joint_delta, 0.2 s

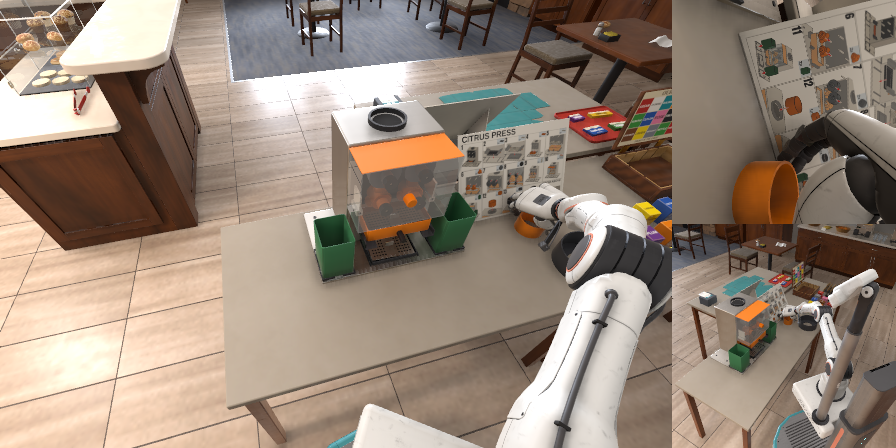R joints 17 65 57 55 28 -137, 923 -185 47, 44 -37 -81, 64 77 0, 94, tips 21 8 177, 33 124 178, 9 124 178, -14 57 94, -30 55 85. Torso joints 501. Base. Camera 17 183 827, 63 23 -74, 34 -94 0

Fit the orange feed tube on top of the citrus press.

R500503499509499491492t500504500i500495500m500495500r499500500l500500500 B500500500
